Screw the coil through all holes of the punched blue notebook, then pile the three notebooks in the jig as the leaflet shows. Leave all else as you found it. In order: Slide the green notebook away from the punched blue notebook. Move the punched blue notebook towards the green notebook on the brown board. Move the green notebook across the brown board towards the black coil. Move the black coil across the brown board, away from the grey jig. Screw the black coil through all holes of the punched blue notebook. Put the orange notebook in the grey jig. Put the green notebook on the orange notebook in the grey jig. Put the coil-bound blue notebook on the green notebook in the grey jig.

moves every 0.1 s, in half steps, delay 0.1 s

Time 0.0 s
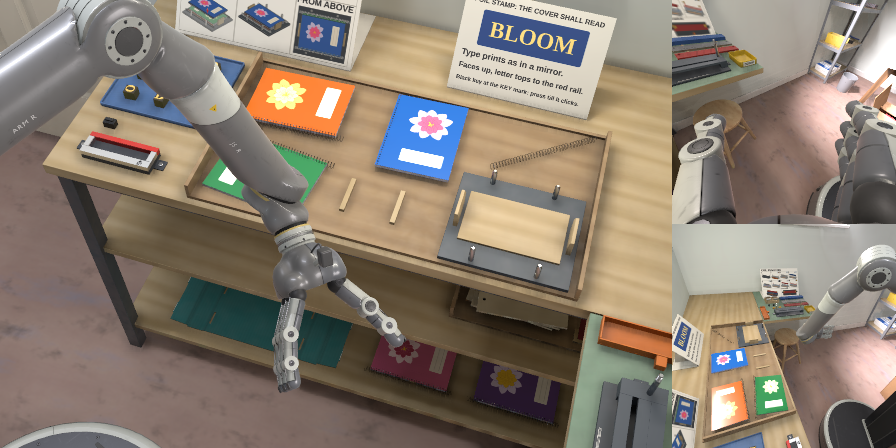C554 R498791396536542417411490456152t500408676i530590678m500590678r470590678e429673446

hold
Rt500498499i500503499m500503499r500503499
Rt500490494i500510495m500510495r500510495
Rt500481487i500520488m500520488r500520488
Rt500476482i500524484m500524484r500524484
Rt500480484i500520486m500520486r500520486
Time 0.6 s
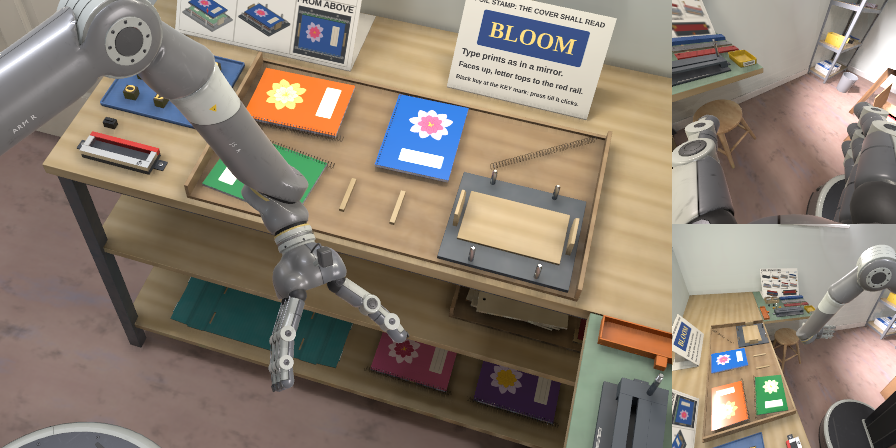C554 R498791396536542417411490456152t500397670i530603672m500603672r470603672e429673446

hold
Rt500493494
hold
Rt500499500i500499500m500499500r500499500
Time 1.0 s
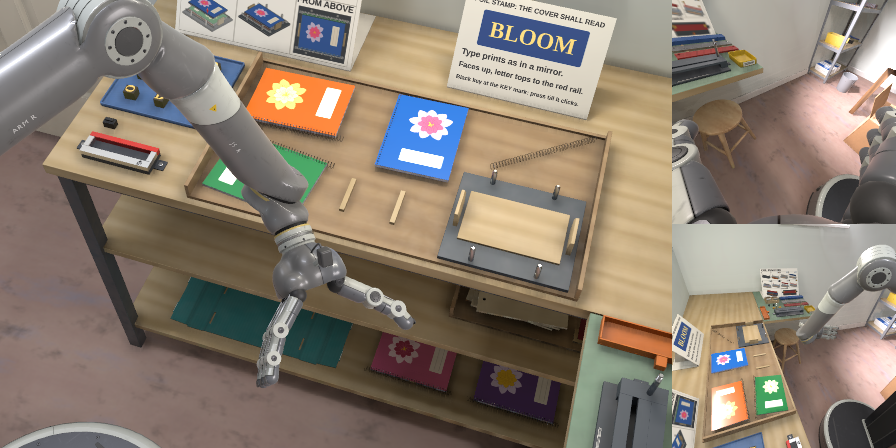C554 R498791396536542417411490456152t500381656i530618660m500618660r470618660e429673446

R492496507505502497500t500509508i500490506m500490506r500490506
R482492519513506490500t500512511i500487508m500487508r500487508
R467486535523514480500t500514511i500488508m500488508r500488508
R450480550534520471500t500514510i500489507m500489507r500489507
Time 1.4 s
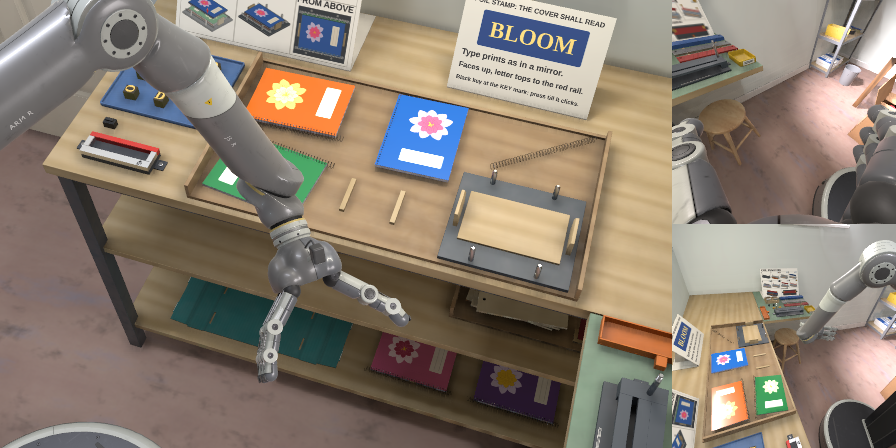C554 R495790399536546419409498459152t500388663i530609666m500609666r470609666e428670446

R440478560542526467500t500514509i500488508m500488508r500488508
R435480563543528468500t500504502i500499500m500499500r500499500
R435482563542530470500t500512506i500495502m500495502r500495502
R433484565542534470500t500503502i500497502m500497502r500497502
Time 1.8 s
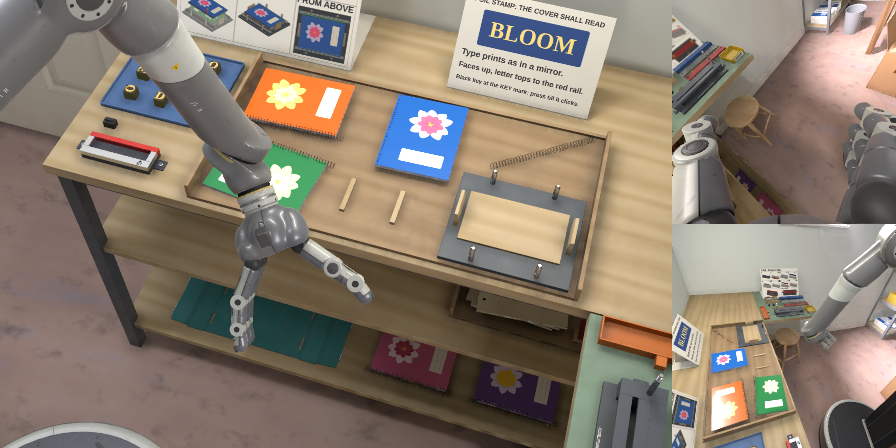C554 R481786412535561429407531482152t500400671i530600672m500600672r470600672e422655445

R433488565542536472500t500500501i500499502m500499502r500499502
R433492565543536475500t500499500i500500501m500500501r500500501e475448483
R433496565543538475500t500501501i500497502m500497502r500497502e475452483
R432498563543540478500t500509504i500495502m500495502r500495502
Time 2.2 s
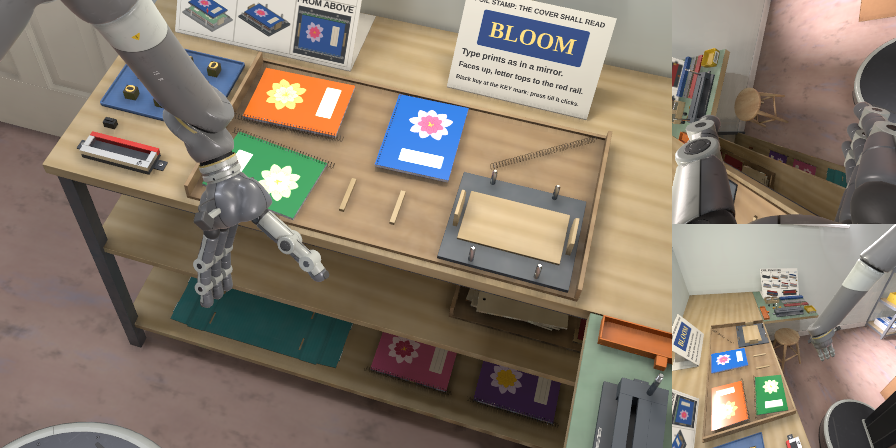C554 R466784427532575442416551520152t500402673i530598674m500598674r470598674e414642443

R432498563542542480500t500519508i500491504m500491504r500491504
R432498563542544482500t500502501i500499500m500499500r500499500
R432498563541544487500t500506502i500497501m500497501r500497501
R432498561540546488500t500490496i500503500m500503500r500503500
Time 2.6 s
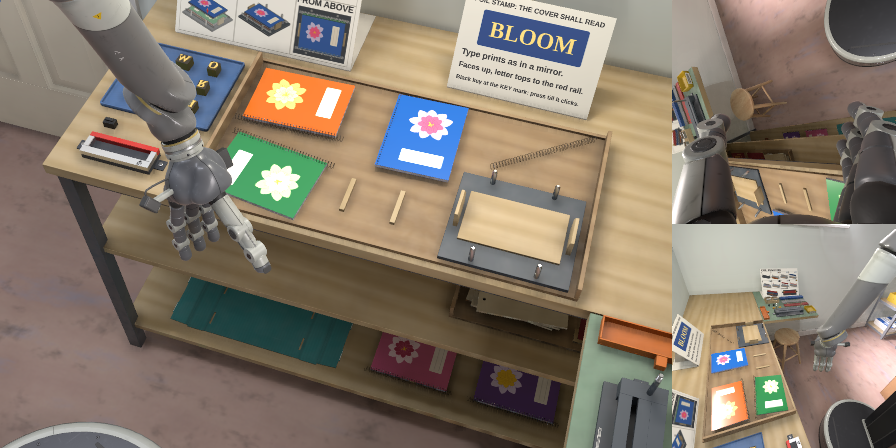C554 R451784442529586459438550561152t500412677i530592676m500592676r470592676e407634441

R432500561540546488500i500502500m500502500r500502500
R430500559539548490500
R430498559539548493500
R433496559539548495500t500499499
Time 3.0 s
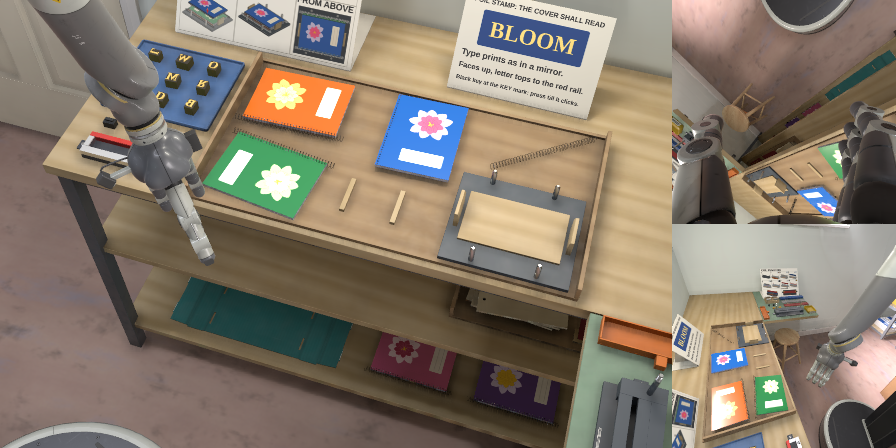C554 R435784455525594476470531590152t500404674i530595676m500595676r470595676e399628441

R434492557538550500500
R434488557537550501500
R436480559537550504500
R437468563536550506500
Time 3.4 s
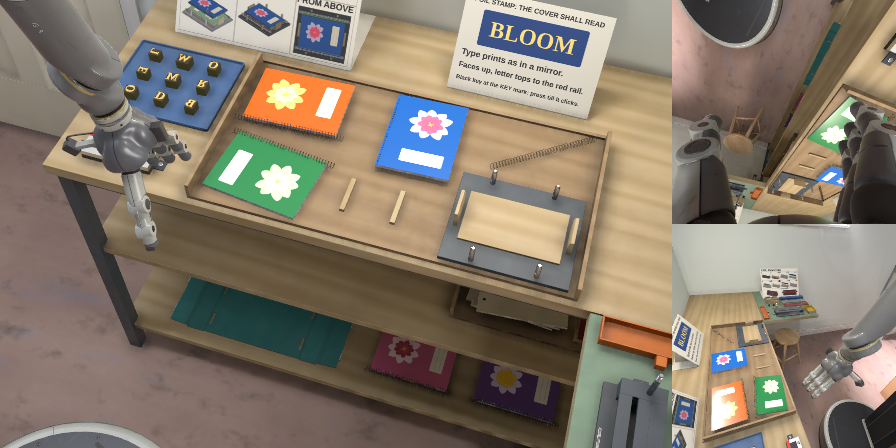C554 R420782469521598495508503600152t500404674i530595676m500595676r470595676e389623441

R439462561537550509500
R439458561535550510500
R439454551533548513500
R436452539533546516500
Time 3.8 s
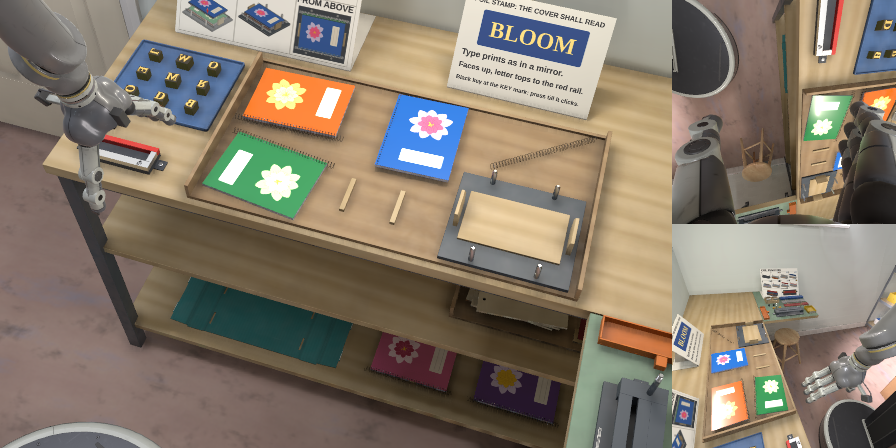C554 R406773483517598514546479586152t500404674i530595676m500595676r470595676e378616437

R444458522529540515500
R458470510520528511500
R476484504511514506500
R490494503506504502500
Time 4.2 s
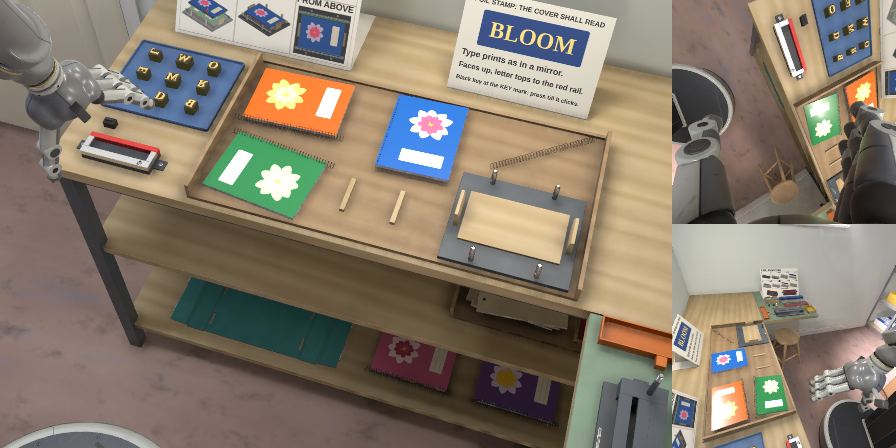C554 R395764488514595528569470566152t500404674i530595676m500595676r470595676e370610430

hold
R500500500500500500500
hold
hold
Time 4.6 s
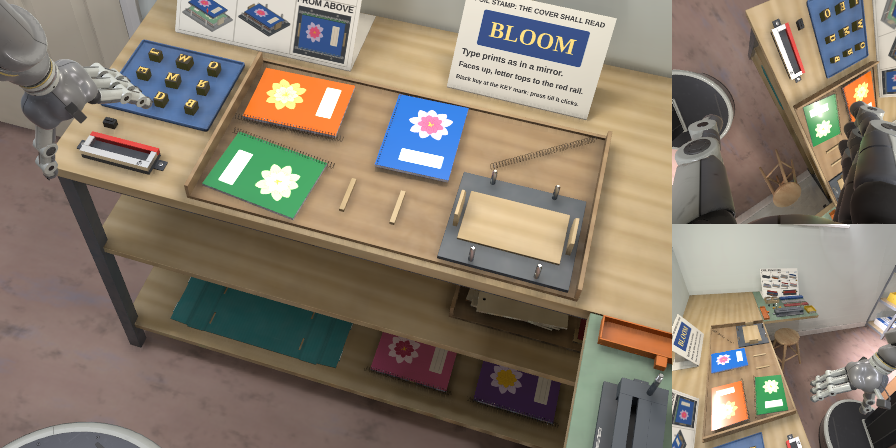C554 R395764488514595530570470565152t500404674i530595676m500595676r470595676e369609429

B500500497
B500500488
B500500476
R503502500 B500500465
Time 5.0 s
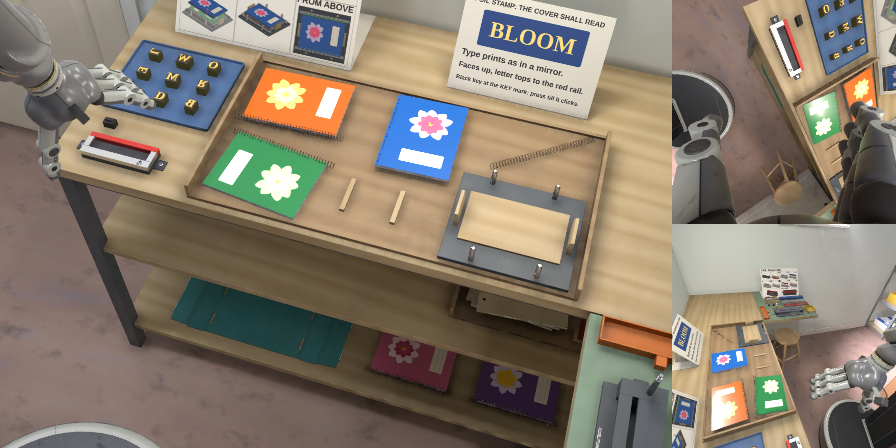C554 R397764487515595529571470563152t500404674i530595676m500595676r470595676e370609429

B500500455
R501500498 B500500446
B500500438
R501500498 B500500431
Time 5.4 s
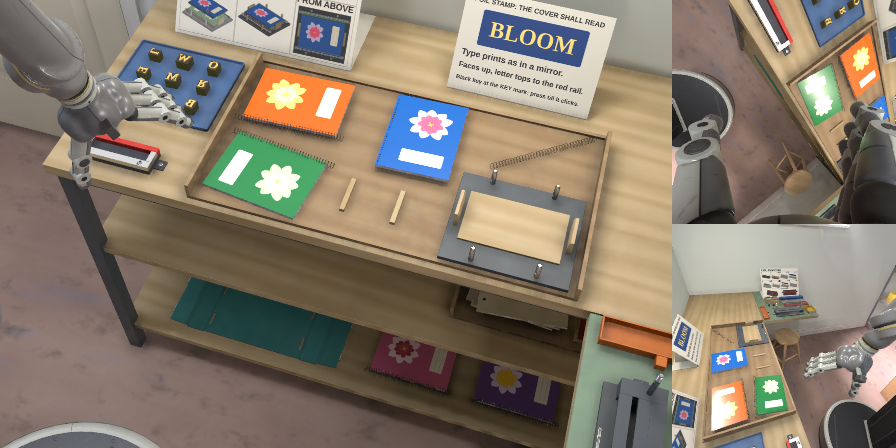C554 R414764478519595527580470552152t500404674i530595676m500595676r470595676e377609426

B500500427
R501500498 B500500425
B500500423
B500500424
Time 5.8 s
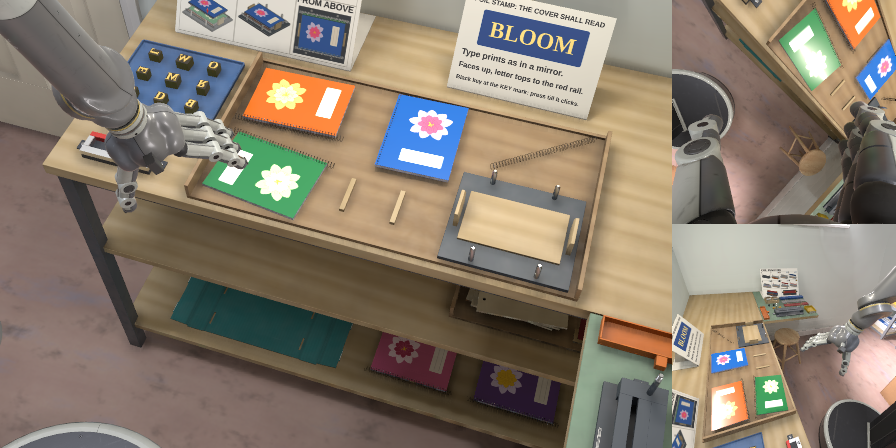C554 R437764460524595522589470533152t500404674i530595676m500595676r470595676e389609418

B500500427
B500500432
B500500439
B500500446
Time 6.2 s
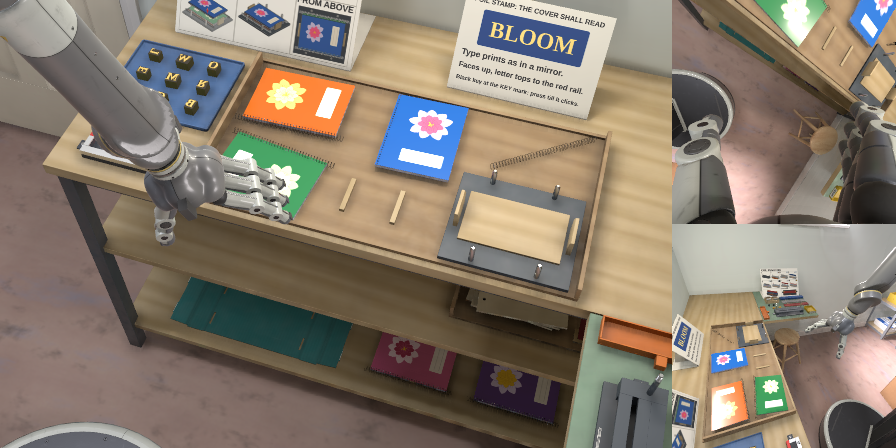C554 R454764439528595516594470512152t500404674i530595676m500595676r470595676e398609407

B500500455
B500500466
R499498502 B500500477
B500500488
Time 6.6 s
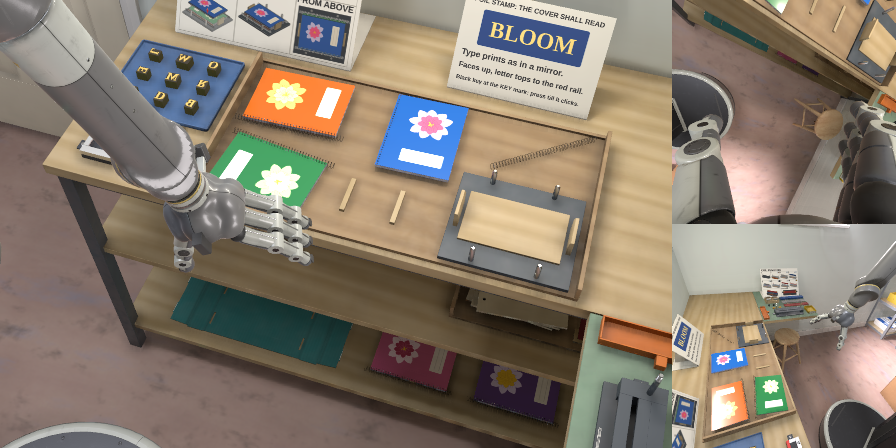C554 R462764425530595513595470500152t500404674i530595676m500595676r470595676e403609400

R499500502 B503500497
B509500501
B519500501
B528500500
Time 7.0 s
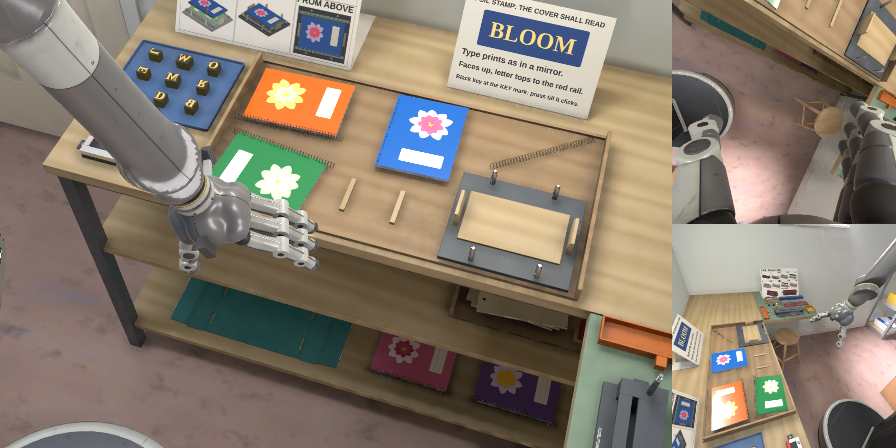C554 R465764424531594512595469499152t500404674i530595676m500595676r470595676e405609399

R504502501 B537500500
B544500500
B551500500
B557500500
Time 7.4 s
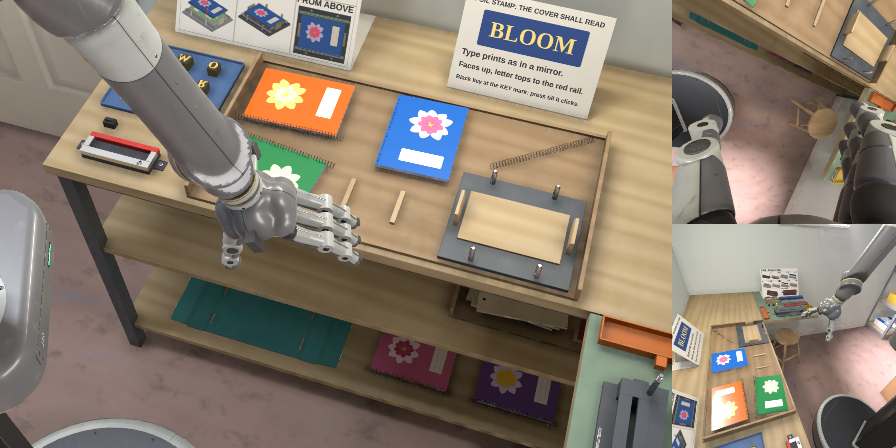C554 R482764427530594512595469499152t500404674i530595676m500595676r470595676e420609402

B562500500
B565500500
B567500500
B568500500
